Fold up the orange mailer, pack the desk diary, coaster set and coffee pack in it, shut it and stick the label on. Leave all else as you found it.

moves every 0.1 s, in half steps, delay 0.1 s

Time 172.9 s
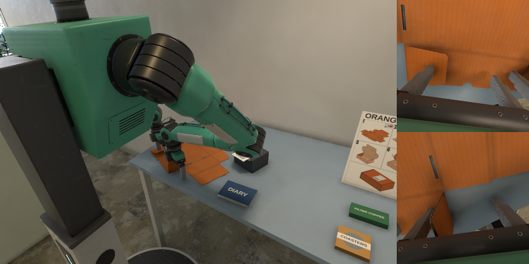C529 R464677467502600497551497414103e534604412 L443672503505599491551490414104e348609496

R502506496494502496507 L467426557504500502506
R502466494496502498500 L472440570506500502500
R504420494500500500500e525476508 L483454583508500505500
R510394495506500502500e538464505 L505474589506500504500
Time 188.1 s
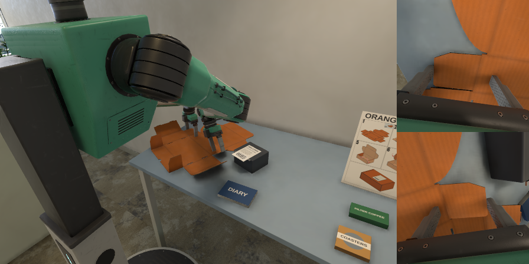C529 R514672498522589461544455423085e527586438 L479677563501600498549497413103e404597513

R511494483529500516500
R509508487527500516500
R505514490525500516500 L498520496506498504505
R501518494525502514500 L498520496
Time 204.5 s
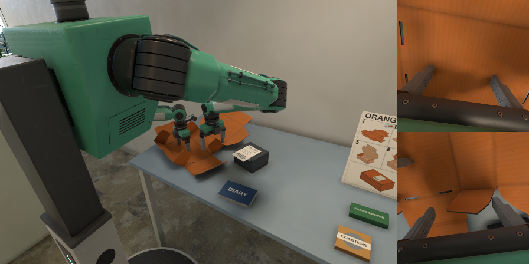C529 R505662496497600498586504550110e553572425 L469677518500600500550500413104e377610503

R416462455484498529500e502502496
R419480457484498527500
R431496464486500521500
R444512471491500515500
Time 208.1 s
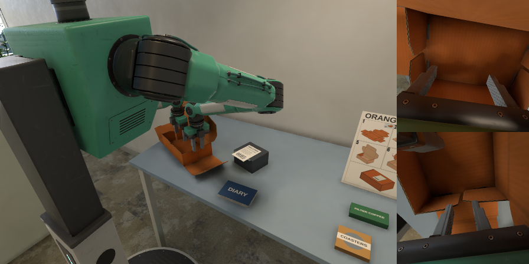C529 R488661488497600500586503550034e551573426 L467656521500600502549501413081e375606508

L439486599497498486460
L437494603495498486460
L439498603495500486469
L443502604495500486500
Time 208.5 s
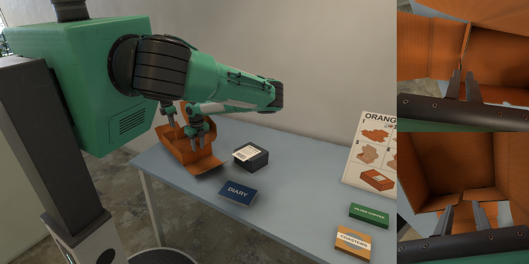C529 R488661488497600499586503551034e552573426 L453653544511599499550493414002e361599512

L443504602493500485500
L445506602491500487500
L450516598493500487500
L454530590495500490500
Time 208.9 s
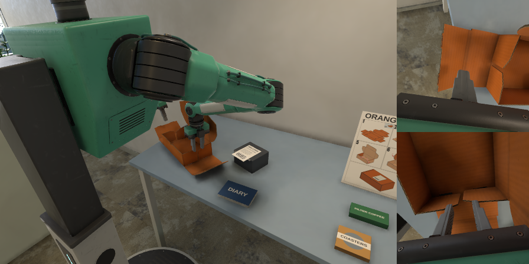C529 R488661488497600499586503551034e552573426 L442654564520598493549484414000e354594515

L466556567495500492500
L483578539493500489500
L502586500485500485500
L516574473482502480500
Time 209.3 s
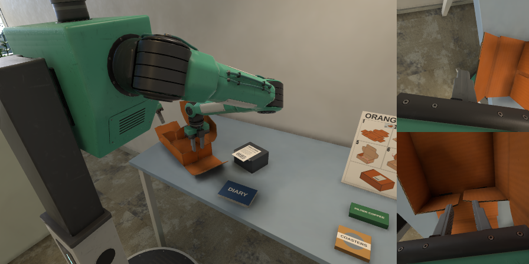C529 R488661488497600499586503550034e552573426 L435668580531594486547473416000e359594516

L521534468489500485500
L516492471499500492500
L514468473499500494500
L516460471493500491500e482494498
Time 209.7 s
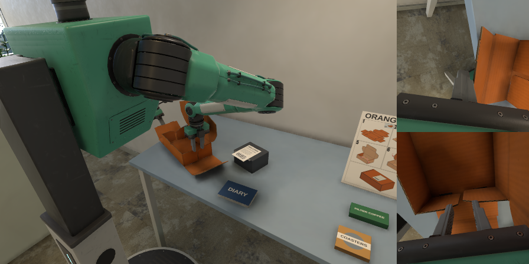C529 R488661488497600499586503550034e552573426 L438672574540589480543462418000e362599513

L519458467487500487500
L521458464483502485516
L525462462483502485500
R499522490 L525468460483502485539
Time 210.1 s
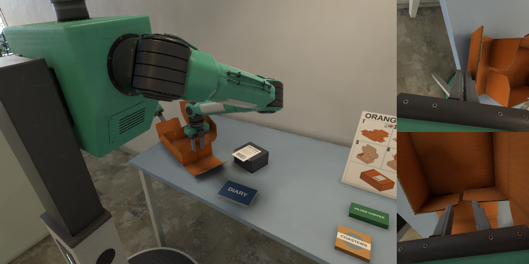C529 R488661488497600499586503550034e551573426 L442664568547584472539452421003e358598512

R499518490 L528476456485502487500
R499516492 L532480453489502489528
R499512492 L534486449495500490500
R499510492 L535492445
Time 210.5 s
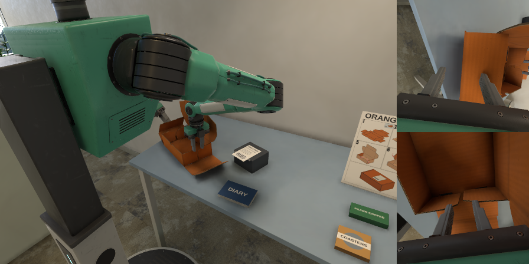C529 R488661488497600499586504551035e552573426 L449658557555575463532440427064e357601509

R499510492 L537496439500498496500
L540496435504498498500
L537498437516496505500
L531502444525494510500
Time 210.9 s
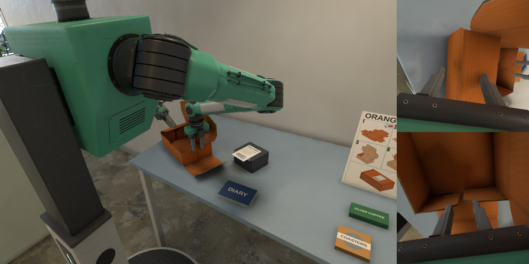C529 R488660488496600499586504550035e552573426 L457657544557574465532441426065e354605504

L519512461531494515500
L507524483535494517500
L504530496535492515500
L502534500533492515491
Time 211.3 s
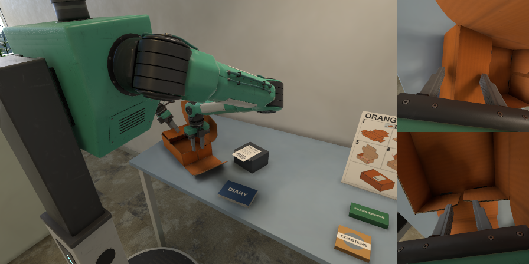C529 R488660488496600499586504550036e552573426 L460660538550586488541464416065e350606501

L501532506531494515500
L499530512531494513476
L499524514529494510500
L497522514525494510482
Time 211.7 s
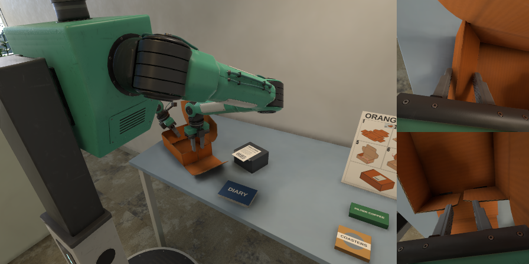C529 R488660488496600499586504550036e551573426 L460667540541591511548489413038e351608498

L497518514517496507500
L495520510508498505490
L495520508502498502490
L498518506500500502491
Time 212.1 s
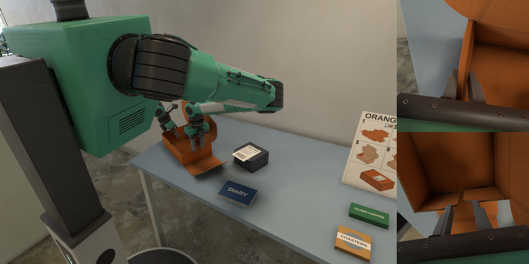C529 R488660488497600499586504550036e551573426 L460669542537590522551500414016e353610497

L498516504500500500492
L500514500500500500494
L500514500500500502495
L500514498500500502495
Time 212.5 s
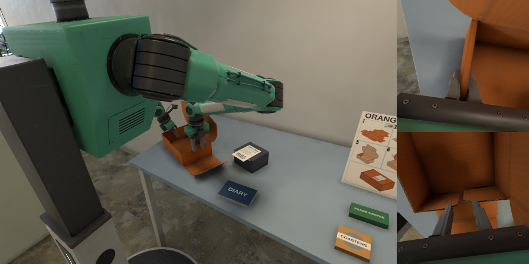C529 R488660488497600499586504550036e551573426 L459670543537590521550500414009e353609497

hold
hold
hold
hold
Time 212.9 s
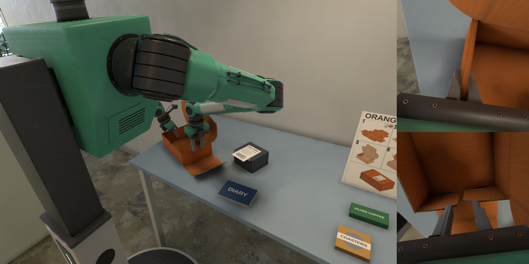C529 R488660488497600499586504550035e551573426 L459670543537590521550500414009e353609497

hold
R499482488500504500496 L502520498500498502506
R500458480502512500500 L502530498
R504460476504522498500 L500536498
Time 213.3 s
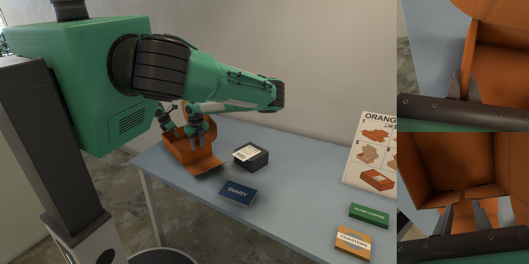C529 R488657486497600499588503548036e552573426 L460671543537590522551500414009e353610497

R506478472506530495500 L498534496
R505488470509532493496e516500479 L499544494
R505490468511532493500e514502479 L499552494
R505490468510534495496e512508475 L499552494
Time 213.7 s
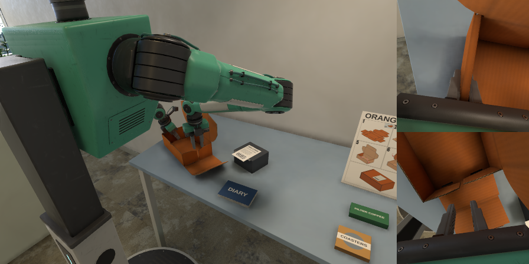C529 R489652480502600505596497528027e557571421 L460674543536591521551500414009e354610496

R506492472508532495500 L499548494500500500506
R503496486504518496496
hold
R500500502500502500496
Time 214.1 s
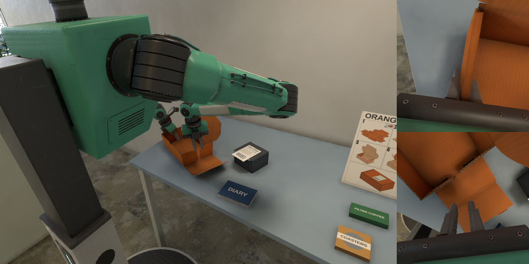C529 R490651475506599510599493509019e559573416 L460675543535591521551500414009e355610497

hold
R502500500498500500496
hold
hold
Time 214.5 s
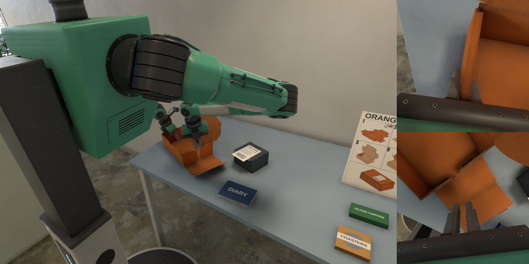C529 R490651475506599510599493509011e559573416 L459675543535591521551500414009e355611497

hold
hold
hold
R500500502500500500503
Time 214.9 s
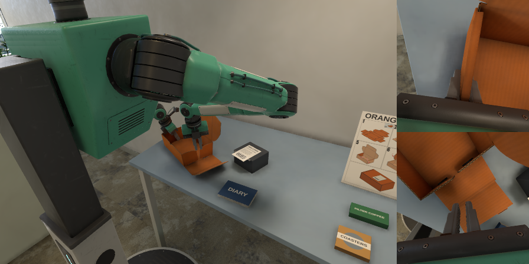C529 R490651475506599510599493509011e559573416 L459675543534592521551500414009e355611497

hold
hold
L500544496
R500500502500500500503
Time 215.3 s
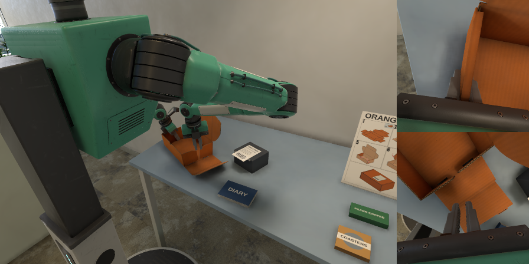C529 R490651475506599510599493509011e559573416 L459675543534592521551500414009e355611497

R500500502500500500503 L500546496
R500500502500500500496
hold
hold
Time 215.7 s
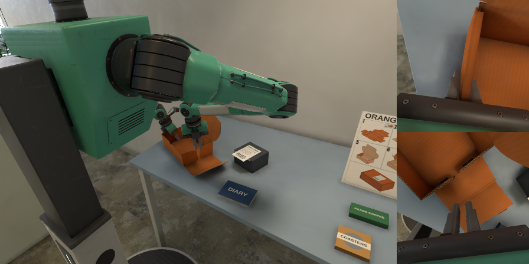C529 R490651475506599510599493509010e559573416 L459675543534592521551500414009e355611497

hold
hold
R511504487504520504490 L500532496502500494490
R523506470507542509500 L500520496
